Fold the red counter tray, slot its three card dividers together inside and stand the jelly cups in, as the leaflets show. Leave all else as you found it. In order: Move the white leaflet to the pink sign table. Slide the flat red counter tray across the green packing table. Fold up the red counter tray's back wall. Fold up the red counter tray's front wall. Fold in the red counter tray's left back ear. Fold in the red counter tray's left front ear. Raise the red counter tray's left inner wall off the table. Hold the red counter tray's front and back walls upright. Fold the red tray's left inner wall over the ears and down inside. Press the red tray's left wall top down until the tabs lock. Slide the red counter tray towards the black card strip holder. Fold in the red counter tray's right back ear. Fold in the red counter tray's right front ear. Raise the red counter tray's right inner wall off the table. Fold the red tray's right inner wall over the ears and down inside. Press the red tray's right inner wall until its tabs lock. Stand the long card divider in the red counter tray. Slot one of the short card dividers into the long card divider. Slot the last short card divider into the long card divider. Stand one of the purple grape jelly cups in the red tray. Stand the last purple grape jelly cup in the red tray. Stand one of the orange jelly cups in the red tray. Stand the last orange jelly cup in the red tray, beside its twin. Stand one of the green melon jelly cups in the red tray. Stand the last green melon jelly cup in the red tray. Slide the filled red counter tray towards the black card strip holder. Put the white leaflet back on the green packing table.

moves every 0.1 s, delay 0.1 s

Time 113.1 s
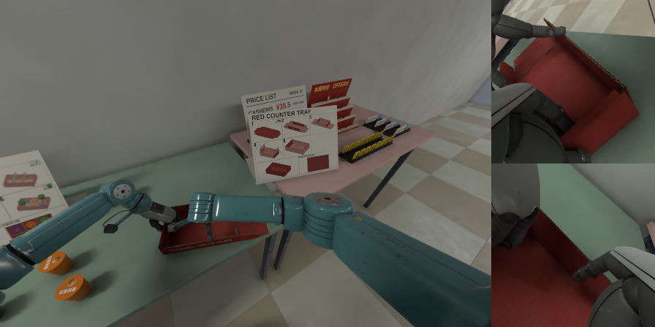C540 R465636332502600493478507597096t507468611i521605625m504636616e542579298 L429642327486599498402486483004t515463623i520444623m505443623e386581262

R502481503t500499499m500501499e507492506 L502499501t503474489i500512495m500508497
R501466502t500498498i500501499m500502498e506484509
R499458500t502496496i500506497m500500498e504481510
R499460500t504496496i500519489m500499494e502482508 Li500514494m500509495
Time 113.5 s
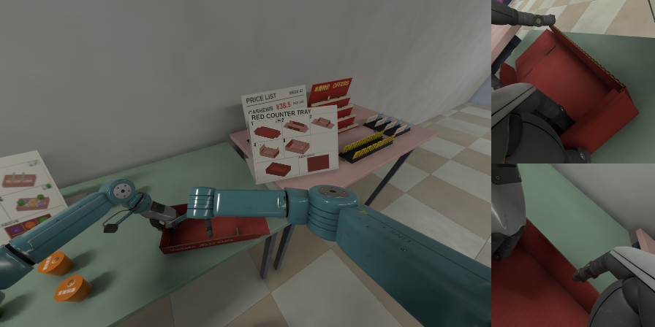C540 R465624332501600498478502597096t508466609i521604625m504637614e544573301 L429641327486599498402486483004t515462623i521443624m505443623e386581262

R500476501t506498497i500524484m500498493
R500491501i500518487m500498494
Rt503500500i500510491m500497497
hold
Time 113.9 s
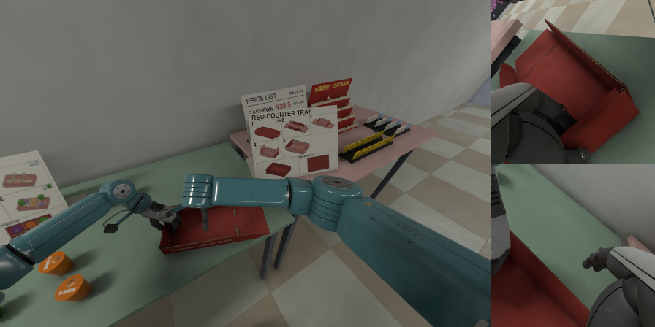C540 R465618332501600498477502597096t514464606i521628609m504633608e544571302 L429642326486599498402486483003t516462623i522444624m505443623e386581262

Rt501500500m500498500 Lt502475489i498513495m500509495
Ri500501499
Rm500499501
R500500499
hold
R500500499
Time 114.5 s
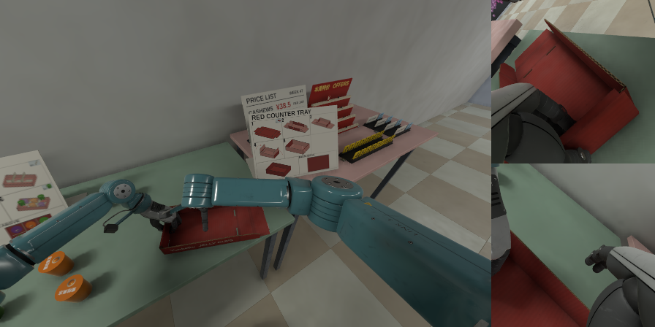C540 R465618332501600498477502597096t515464606i521630607m504631608e544571302 L429642326486599498402486483003t516462623i521444624m505443623e386581262

hold
Lm500510495
hold
Lt501487495i499507497m500505497
L500500499t501500500i500500501m501500500
Lt500501500i500499500m501499500
L501499499t500501500i500498500m500498500
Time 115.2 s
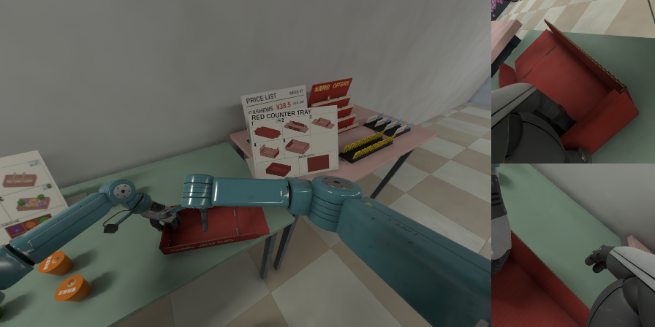C540 R465618332501600498477502597096t515464606i521630607m504631608e544571302 L429642326486599498402486483007t516464624i521442625m505442623e385581262

L501498500t500501500i500498500m500498500
Lt500501499i500498500m500497500
Lt500505500i500494500m500494501
Lt500505499i500493500m499493501
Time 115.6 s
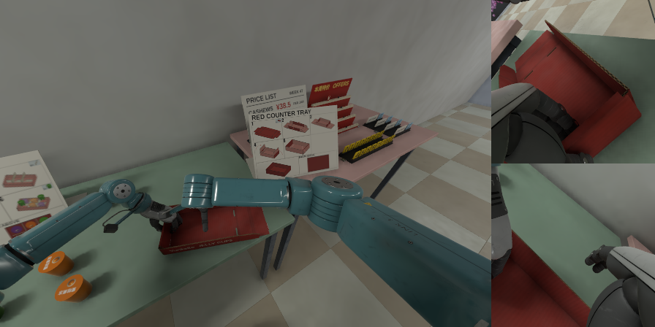C540 R465618332501600498477502597096t515464606i521630607m504631608e544571302 L430641326486599498402486483016t515469624i521438625m505438624e385581262

Lt500505500i500493501m499493502
Lm499495501
Lt500496500i500501500m500499500
L500500499t500492499i500505499m500503499
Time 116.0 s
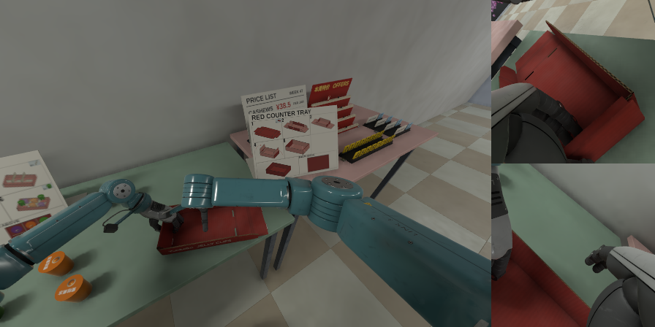C540 R465618332501600498477502597096t515464606i521630607m504631608e544571302 L430641326486599498402486483027t515473624i521431625m504431625e385581262

L500500497t500492499
Lt501492499i500505499m500503500
Lt501493499i500505499m500503500
Lt500493498i500506498
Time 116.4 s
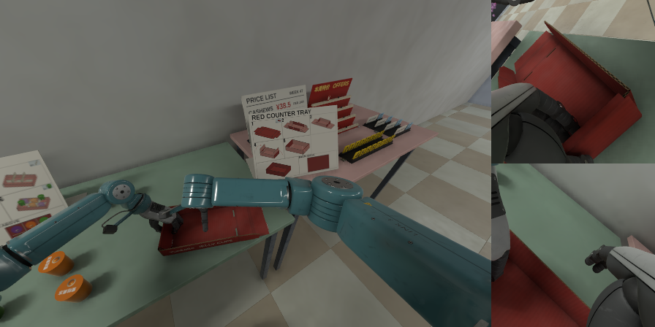C540 R465618332501600498477502597096t515464606i521630607m504631608e544571302 L430641325486599498402486483018t516467624i521434625m504434625e385581261

Lt500492498i499506499m500504499
hold
Lt500497499i500503499m500502499
Lt500499500i500502500m500501500
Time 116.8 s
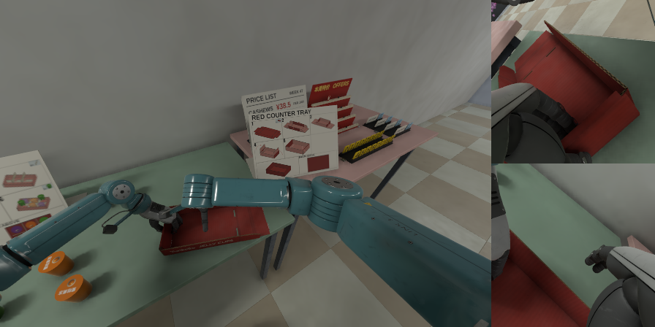C540 R465618332501600498477502597096t515464606i521630607m504631608e544571302 L430641325486599498402486483014t515465623i521436625m504436625e385581261

hold
L502501501t501491497i500508498m501504499
L504504503t502486495i500510496m501505498
L504504503t502485495i500511496m500506498
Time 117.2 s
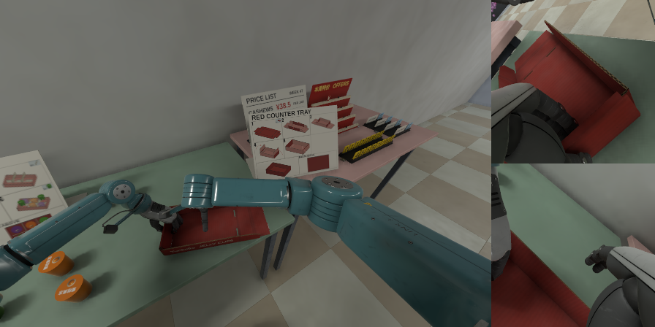C540 R465618332501600498477502597096t515464606i521630607m504631608e544571302 L430641326486599498402486483012t515464623i521438625m504437624e385581261

L503502502500501500500
L500501500t501490497i499509498m500504499
Lt501488496i499509497
Lt501487495i499511496m500505498
L498502500t502485495i499512496m500506498
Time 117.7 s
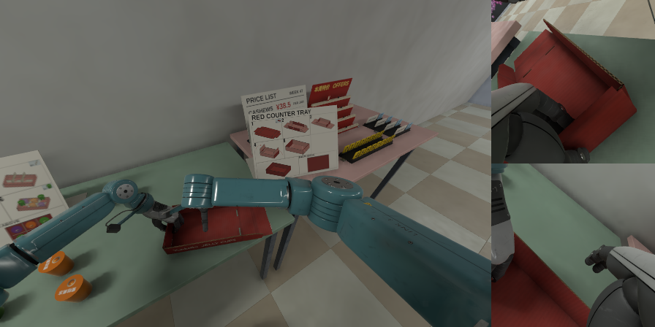C540 R465618332501600498477502597096t515464606i521630607m504631608e544571302 L431642327487599498402486484004t515460622i520440624m504440624e386582262

Lt502484494i499513496
L498503500i500513495m501507497
Lt502482492i500515494m501508497
L498504499
Lt502480491i499516494m500508497
L498504499
Lt502478490i498517493m500509496
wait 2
R500499499500493500500
R500498498500485500500
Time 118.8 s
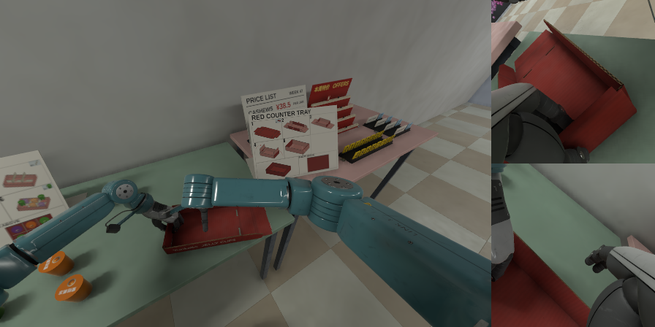C540 R465618332501600498476502597096t515464606i521630607m504631608e544571302 L431642327487599498402487484004t515460622i520441624m504440624e386582262

R501498497500482500500
R500499497500482501500
R500499497500482501500
R501498498500481500500
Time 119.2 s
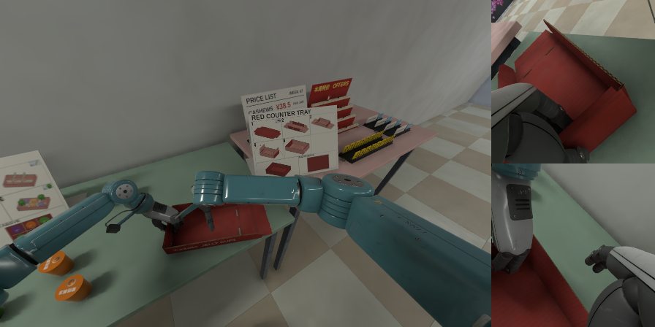C540 R465617330501600499450501586096t515464606i521630607m504631608e551570304 L431642327487599498402487484004t515460622i520441624m504441624e386582262

R500498498500481500500
R500499497500482501500e512494503
R500499497500482501500
R500499497500482500500
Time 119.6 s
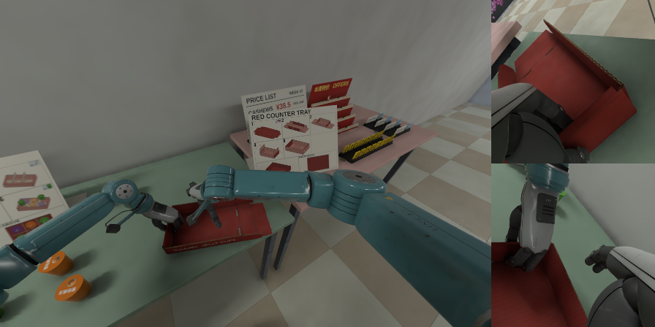C540 R466616329501600500428501569096t515464606i521630607m504631608e556568305 L431642327487599498402487484004t515460622i520441624m504441624e386582262

R500499498500482500500
R500499497499482500500
R501499497499482500500
R501499498500482501500
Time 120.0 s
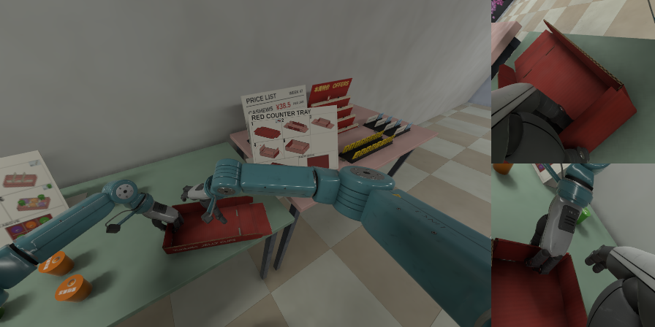C540 R466616328501600500412501548096t515464606i521630607m504631608e559566305 L431642327487599498402487484004t515460622i520441624m504441624e386582262

R500499498500482501500
R500499497500482500500
R500499497500482500500
R500499497500482500500
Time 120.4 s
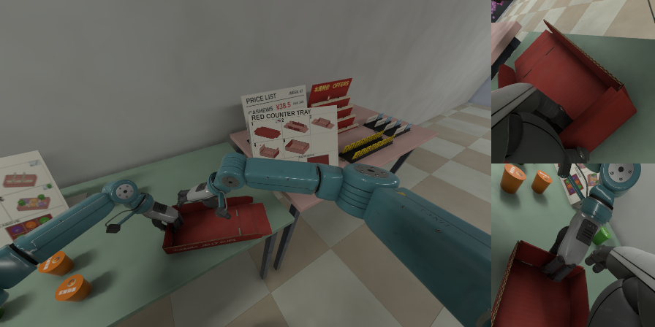C540 R466615326500600500403500524096t515464606i521630607m504631608e560565306 L431642327487599498402487484004t515460622i520441624m504441624e386582262

R500499497500482500500
R500499497500483500500
R500499499500489500500
hold
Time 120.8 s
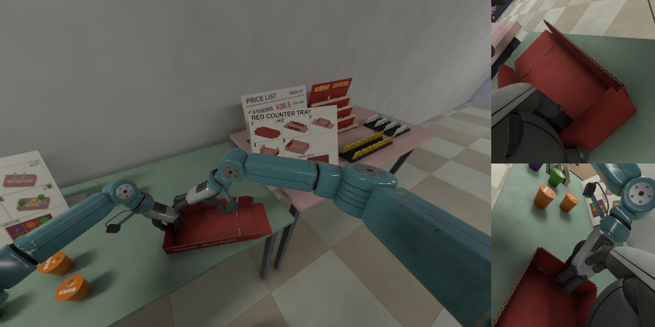C540 R466615325500600500400500501096t515464606i521630607m504631608e558565306 L431642327487599498402487484004t515460622i520441624m504441624e386582262

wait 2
Rt500501501i500499501m500499500
Rt500505505i500494506m500496503
Rt501512511i500483513m500490508
Rt500518514i500480514m500482514
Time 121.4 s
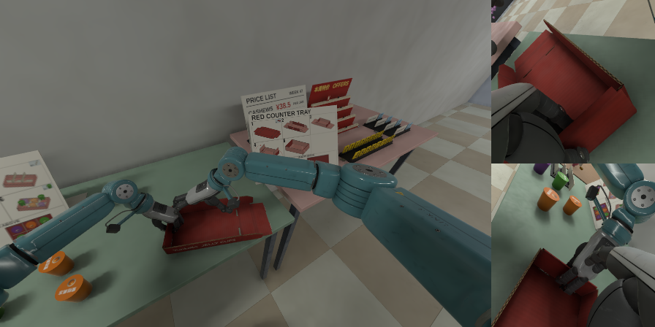C540 R466615325500600500400500501096t515467609i521626611m504628610e558565306 L431642327487599498402487484004t515460622i520441624m504441624e386582262

Rt499518511i500483510m500481513
Rt502513506i500490505
Rt500507503m500493504
Rm500497501
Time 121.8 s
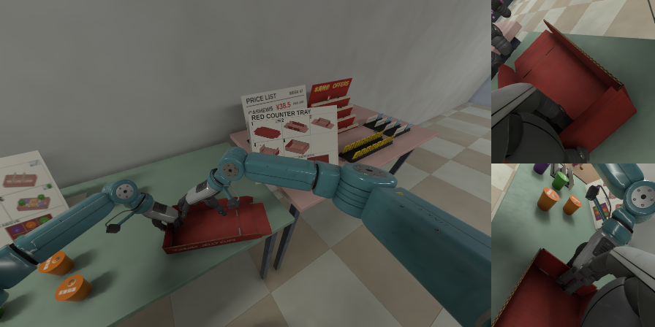C540 R466615325500600500400500501096t516486622i521607624m504608624e558565306 L431642327487599498402487484004t515460622i520441624m504441624e386582262

hold
hold
hold
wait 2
R494502498501499500500t500509501i500490501m500494500e495497501
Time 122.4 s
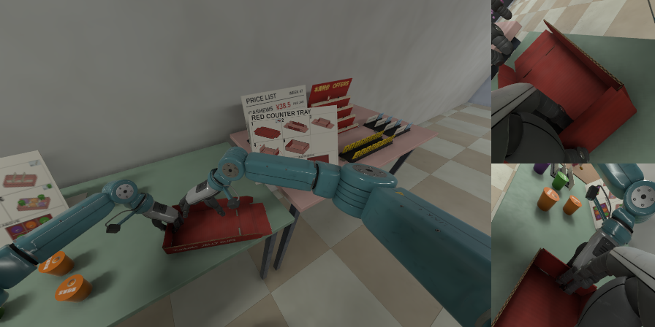C540 R466615325500600500400500501096t515488623i521606624m504606625e558565306 L431642327487599498402487484004t515460622i520441624m504441624e386582262

R488503495502497499500t500515501i500484501m500488500
R485504494502497499500t500514501i500486501m500487501
R485504495502497499500t500512500i500488500m500488500
R485504495503497500500t500512500i500488500m500488500
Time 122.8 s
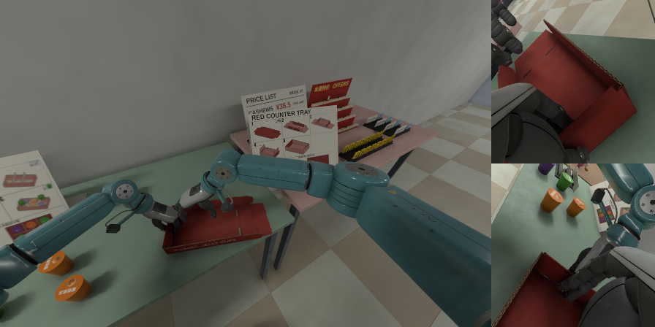C540 R461616323501600503400501497070t515504625i521588625m504592626e553565306 L431642327487599498402487484004t515460622i520441624m504441624e386582262

R484504495503497500500t500511500i500488500m500488500
R484504494503498500500t500511500i500488500m500488500
R485503495503498499500t500510500i500488500m500488500
R486503495503497499500t500509500i500489500m500488500
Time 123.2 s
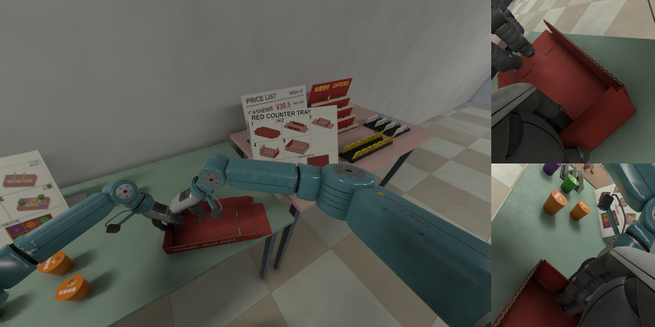C540 R455617321501600507400502494045t515517625i521574625m504578626e549565305 L431642327487599498402487484004t515460622i520441624m504441624e386582262

R485504495503497500500t500510500i500495500m500489500
R485504495502497500500t500503500i500497500m500494500
R485504494502497499500t500504500m500496500
R485503494503498499500t500503499i500497499m500499499
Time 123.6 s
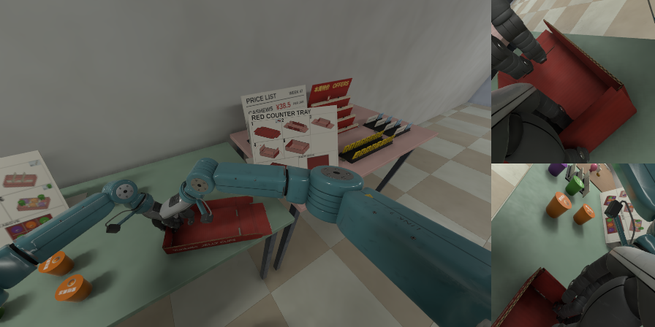C540 R448619319502599511401503489026t515525625i521566626m504566626e541565304 L431642327487599498402487484004t515460622i520441624m504441624e386582262

R485504495503498500500t501509498i500494499m500497499
R486504495503497500500t500501500i500501500m499500500
R486504495503497500500i500502501m500500501
R487505496503497499500
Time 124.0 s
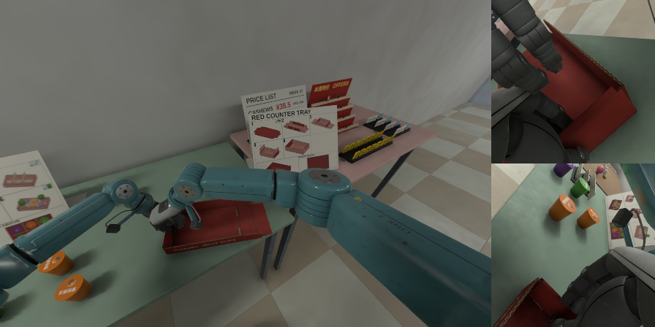C540 R443620317502599515401504486021t515529624i521564625m504565625e535566302 L431642327487599498402487484004t515460622i520441624m504441624e386582262

R489507496503497499500t500499500i500501500
R492509497
R494511499
R497514499
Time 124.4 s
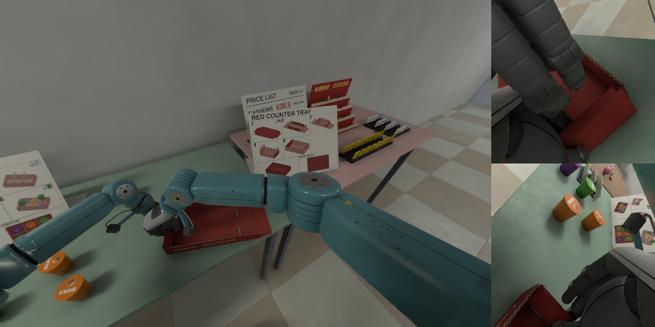C540 R439624316503598518402506483022t515528624i521565625m504565626e530567300 L431642327487599498402487484004t515460622i520441624m504441624e386582262

R499515500
R500510501e499502499 Lt503479491m500510496
hold
hold
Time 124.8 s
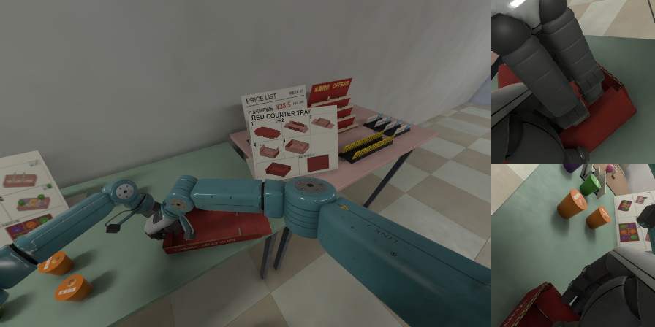C540 R439628316503598518402506483022t515528624i521565625m504565626e530568299 L431642327487599498402487484004t515460622i520441624m504441624e386582262

R499500500
hold
L497505500t502485494i501512495m500506497
L497506500t501489496i501509496m500505497
Lt501492497i500507497m500504498
L498506499t500495499i499505499m500503499
Lt500496499i499504499
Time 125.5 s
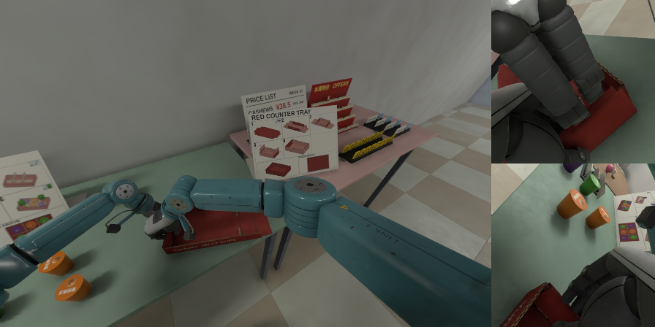C540 R439628316502598518402506483022t515528624i521565625m504565626e530568299 L431642327487599498402487484005t515461623i521441624m503441623e386582262

Lt500496499i500504499m501502500
Lt500496499m501501500
Lt500497499i500503499
R500502500 Li500502500m500501500
R501504499
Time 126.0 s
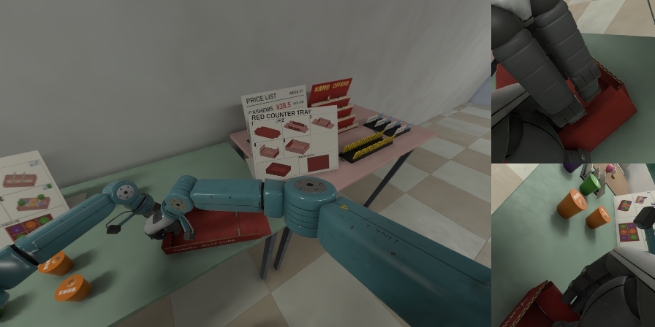C540 R439628316502598518402506483022t515528624i521565625m504565626e530568299 L431643326486599498402486484006t515462623i521441624m504441624e386582262

R501508499 Lt501496499
R500510500
R500511500
R500511500500500500500m500501500
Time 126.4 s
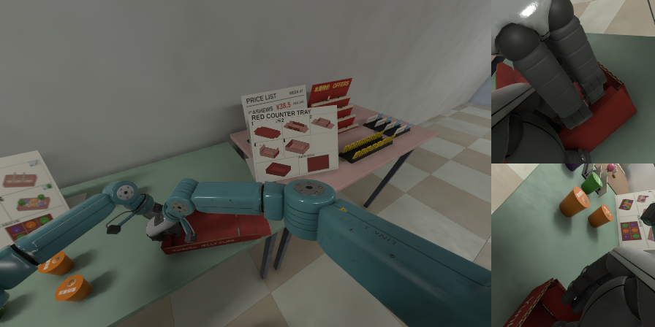C540 R438631315502598518402505483020t515528624i521562624m504564625e530570298 L430643326486599498402486484006t515463624i521441625m504441624e386582262

R501513500m500502500
R501514500i500505502
R501512500i501505502m500505502
R501511500i501505501m500506502
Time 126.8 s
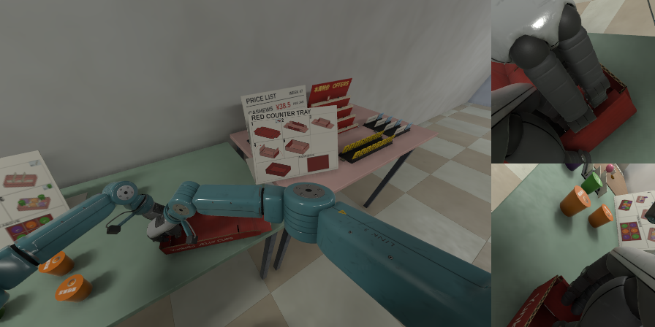C540 R438633316500598518401503483020t515528624i521564626m504562623e530571298 L430643327486599498402486484007t515464624i521442624m504441624e386582262

Rm500506503 Lt502493498
Ri500504500m500506503 Lt500493498
Rm500507503
R502508500m500507503
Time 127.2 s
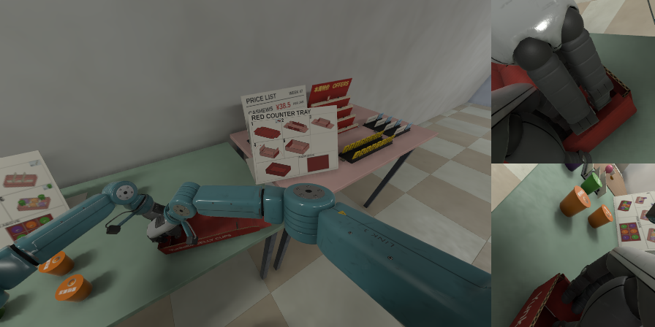C540 R438633316500598519401503483021t515528624i521566625m504564624e530572298 L430643327486599498402486484007t514464624i521442624m504441624e386582262

R502503500
R502497500i500502501
R501490500m500506503
R500485500i500498500 Lt502493498m500501500
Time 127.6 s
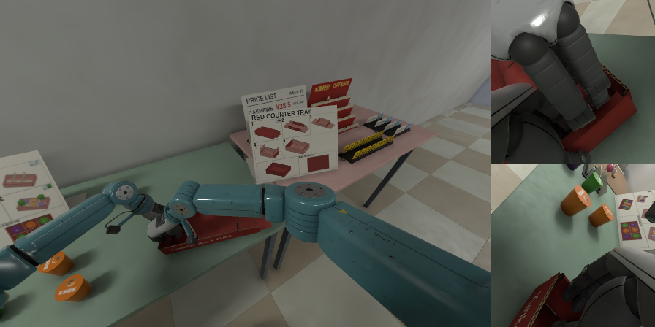C540 R439631315502598518402505483025t515528624i521568626m504568627e530570298 L430643326486599498402486484007t514463624i521442625m504441624e386582262

R500489500i500498499m500502501
Rm500498499
Ri500499500m500496498
Rm500496498
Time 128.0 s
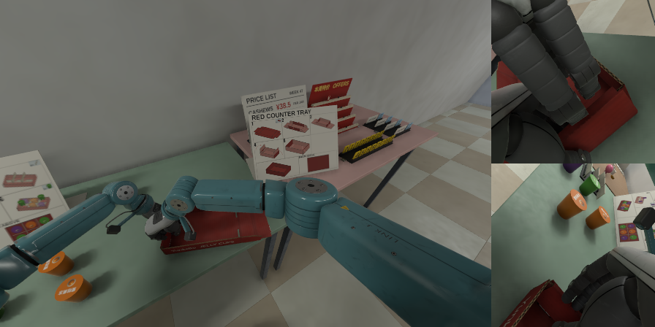C540 R439628315502598518402505483024t515528624i521566625m504569627e530569299 L430643326486599498402486484006t515463624i521442625m504441624e386582262

hold
R498501500500501500500
R496503499500502500500
R496506498500502500500
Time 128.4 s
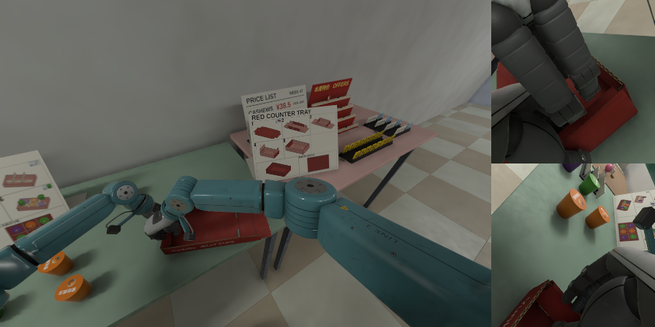C540 R438628315503598518401505485022t515528624i521566626m504566625e530569298 L430643326486599498402486484006t515463624i521442625m504441624e386582262

R498509499
R500510500
R500512500
R501514500i500505501
